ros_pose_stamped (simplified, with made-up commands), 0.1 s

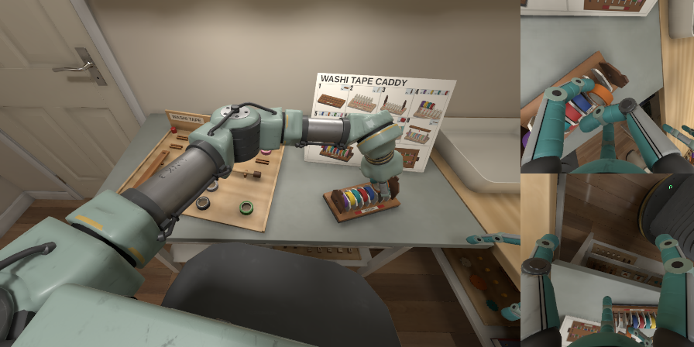R 303 -470 101, 0 0 -100, 0 100 0, 142, tips 0 -82 147, 71 41 147, -71 41 147. L 522 -267 93, 24 -50 -83, 36 -75 55, 43, tips 0 -28 103, 26 -15 148, -28 -13 148. Base. Head 12 50. Camera 101 12 548, 63 13 -76, 20 -98 0
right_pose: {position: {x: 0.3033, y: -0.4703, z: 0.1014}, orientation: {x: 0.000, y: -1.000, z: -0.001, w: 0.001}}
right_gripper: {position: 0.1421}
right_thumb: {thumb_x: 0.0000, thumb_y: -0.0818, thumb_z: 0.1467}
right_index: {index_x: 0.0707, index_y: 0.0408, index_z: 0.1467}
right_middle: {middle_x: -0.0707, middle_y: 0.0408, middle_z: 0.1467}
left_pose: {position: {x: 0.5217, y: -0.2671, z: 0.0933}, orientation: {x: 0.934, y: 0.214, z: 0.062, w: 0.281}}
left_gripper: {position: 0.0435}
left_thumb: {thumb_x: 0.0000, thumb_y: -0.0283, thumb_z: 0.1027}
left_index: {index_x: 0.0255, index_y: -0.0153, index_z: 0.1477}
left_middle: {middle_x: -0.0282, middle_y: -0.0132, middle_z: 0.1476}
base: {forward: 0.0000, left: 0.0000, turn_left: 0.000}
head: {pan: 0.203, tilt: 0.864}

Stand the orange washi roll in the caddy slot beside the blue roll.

right_pose: {position: {x: 0.3033, y: -0.4704, z: 0.1013}, orientation: {x: 0.000, y: -1.000, z: 0.000, w: 0.001}}
left_pose: {position: {x: 0.5235, y: -0.2707, z: 0.0927}, orientation: {x: 0.933, y: 0.214, z: 0.062, w: 0.281}}
left_gripper: {position: 0.0283}
left_thumb: {thumb_x: 0.0000, thumb_y: -0.0282, thumb_z: 0.1028}
left_index: {index_x: 0.0201, index_y: -0.0146, index_z: 0.1465}
left_middle: {middle_x: -0.0233, middle_y: -0.0121, middle_z: 0.1467}
base: {forward: -0.0001, left: 0.0002, turn_left: 0.000}
